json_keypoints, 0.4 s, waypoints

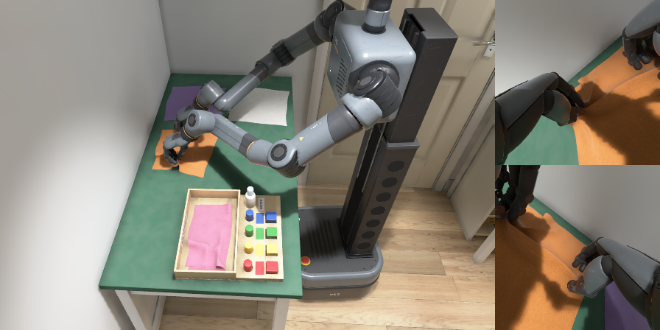R 643 -161 17, 0 1 -100, 99 -16 0, 28, tips 17 24 124, 26 69 125, 6 69 124, -14 66 121. L 669 -3 41, 1 0 -100, -99 16 -1, 0, tips 15 -43 121, 24 -56 124, 6 -55 124, -13 -51 121. Base. Camera 460 1026 1051, -3 -69 -72, -100 5 0
{"right": {"points": [642.4, -162.7, 136.7, 619.0, -157.6, 16.6, 666.9, -165.2, 16.7], "thumb": [16.8, 24.0, 123.6], "index": [25.5, 68.8, 124.8], "middle": [5.6, 69.2, 124.4], "ring": [-14.3, 66.5, 121.3]}, "left": {"points": [667.9, -2.3, 161.3, 659.2, -1.0, 41.2, 678.9, -4.3, 41.4], "thumb": [15.1, -43.2, 121.1], "index": [24.3, -55.9, 124.0], "middle": [5.6, -55.4, 123.6], "ring": [-12.9, -50.7, 121.4]}, "base": [0.0, 0.0, 0.000]}

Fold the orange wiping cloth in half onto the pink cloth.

{"right": {"points": [643.7, -163.1, 132.5, 630.4, -159.8, 12.6, 655.0, -163.6, 12.4], "thumb": [17.8, 40.6, 119.7], "index": [24.8, 60.3, 122.7], "middle": [5.6, 63.6, 123.7], "ring": [-14.1, 62.4, 121.3]}, "left": {"points": [668.9, -2.4, 160.7, 659.9, -1.0, 40.6, 679.7, -4.3, 40.8], "thumb": [21.4, -69.6, 107.4], "index": [22.4, -38.3, 116.1], "middle": [5.6, -46.9, 119.4], "ring": [-13.0, -51.4, 121.3]}}
